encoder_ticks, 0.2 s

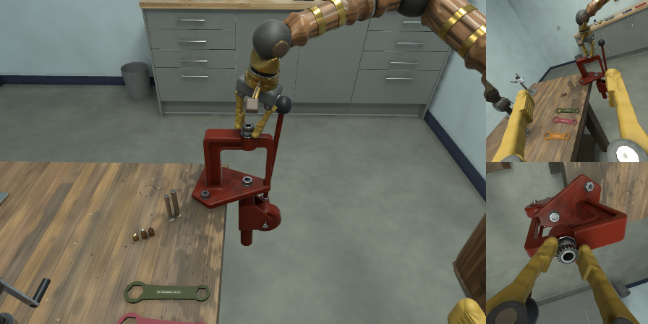R joints 137 60 34 96 100 68 -37, 498 -447 197, 19 -11 -98, 87 -44 22, 27. L joints 140 69 40 142 83 -10 4, 377 89 365, 39 -92 -7, -91 -37 -19, 100. Torso joints 472. Camera 502 197 620, 1 -77 -63, -100 -2 0
3606,2729,2439,3141,3180,2816,1625,27,3645,2830,2507,3660,2996,1933,2089,100,472

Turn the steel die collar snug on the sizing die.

3603,2745,2453,3148,3184,2805,1511,0,3652,2831,2497,3658,2975,1929,2109,100,472
